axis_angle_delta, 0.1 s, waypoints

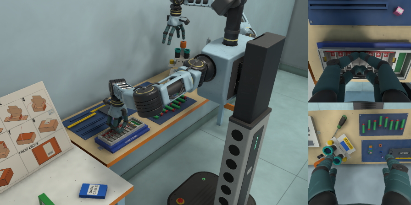R 454 -133 316, 0 0 -100, 0 100 0, 112, tips 19 -66 131, 19 66 131, -19 66 131, -19 -66 131. L 341 403 42, 2 1 -100, 1 -100 -1, 0, tips 19 6 130, 19 -9 130, -19 -6 132, -19 6 131. Base. Camera -563 1217 901, 56 -66 -51, -75 -66 3

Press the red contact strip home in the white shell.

right position: 0.2 0.2 0.0; rotation: -0.88 0.48 -0.02 0.1
left position: 0.0 0.0 0.2; rotation: -0.38 0.92 -0.11 1.5; thumb: 0.0 -1.0 -0.5; index: 0.0 2.0 -0.9; middle: 0.0 1.9 -1.1; ring: 0.0 -1.9 -1.1
base: 0.0 0.0 0.0
